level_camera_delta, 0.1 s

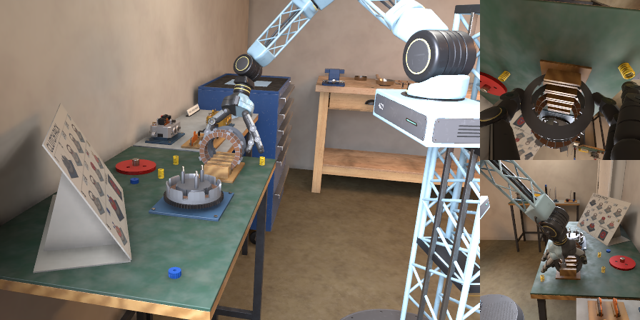R -26 419 1536, -22 88 -43, 97 15 -18, 127, tips 0 -79 176, 30 115 165, 0 71 179, -30 115 165. Base. Camera 1353, 1 30 95, 100 -3 0

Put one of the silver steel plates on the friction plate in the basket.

R500494500500500500485t500515502i500492505m500479501r500492505 B500500500
